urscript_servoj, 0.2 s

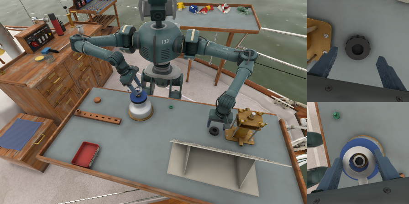R joints 109 40 -97 115 -67 65 -18, 388 -44 1099, 0 42 -91, 100 0 0, 59. L joints 98 72 -110 95 -89 78 22, 443 426 948, 0 1 -100, 0 -100 -1, 74. Torso joints 436. Base. Camera 997 249 1724, -63 -21 -75, -26 96 -5
servoj([1.9059, 0.6998, -1.7003, 2.0100, -1.1702, 1.1325, -0.3155]) # right
rq_move(118) # right
servoj([1.7094, 1.2509, -1.9168, 1.6500, -1.5491, 1.3612, 0.3863]) # left
rq_move(84) # left
set_torso([0.436])
set_base([0.000, 0.000, 0.0000])

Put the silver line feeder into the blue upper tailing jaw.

servoj([1.8963, 0.6998, -1.7076, 2.0142, -1.1836, 1.1228, -0.3129]) # right
rq_move(136) # right
